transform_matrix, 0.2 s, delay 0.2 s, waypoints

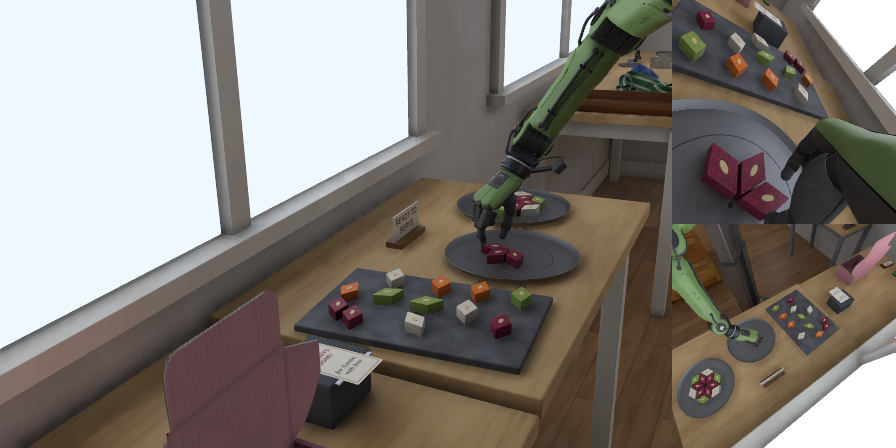R 162 -589 46, 2 -8 -100, 97 22 0, 23, tips 15 20 124, 15 73 125, 6 43 73, -10 41 65. Base. Camera 880 728 622, -25 -90 -34, -96 29 -5
matrix: -0.224 0.974 0.018 0.162 0.971 0.225 -0.084 -0.589 -0.086 -0.001 -0.996 0.046; gripper: 0.023; thumb: 0.015 0.020 0.124; index: 0.015 0.073 0.125; middle: 0.006 0.043 0.073; ring: -0.010 0.041 0.065
base: 0.000 0.000 0.000

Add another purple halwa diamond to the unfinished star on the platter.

matrix: -0.221 0.975 0.032 0.203 0.964 0.224 -0.141 -0.610 -0.144 0.000 -0.990 0.066; gripper: 0.027; thumb: 0.015 0.018 0.124; index: 0.015 0.075 0.125; middle: 0.006 0.043 0.074
